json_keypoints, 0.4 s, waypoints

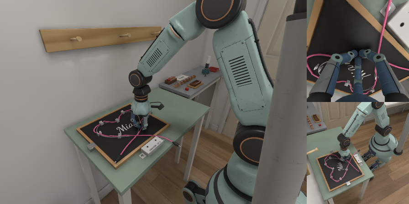R 394 54 808, -1 0 -100, -14 99 0, 7, tips 0 -10 147, 10 6 147, -11 7 147. Base. Camera -10 448 1271, 56 -66 -50, -75 -66 3
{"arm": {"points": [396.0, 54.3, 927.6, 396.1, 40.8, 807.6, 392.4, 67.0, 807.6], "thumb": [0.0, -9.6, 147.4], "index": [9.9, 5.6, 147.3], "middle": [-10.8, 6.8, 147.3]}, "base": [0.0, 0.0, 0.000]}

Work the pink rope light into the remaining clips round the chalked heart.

{"arm": {"points": [395.0, 53.7, 926.8, 395.2, 43.9, 806.8, 392.1, 63.7, 806.8], "thumb": [0.0, -5.6, 146.7], "index": [2.8, 1.6, 146.7], "middle": [-5.9, 3.7, 146.9]}, "base": [0.0, -0.5, 0.000]}
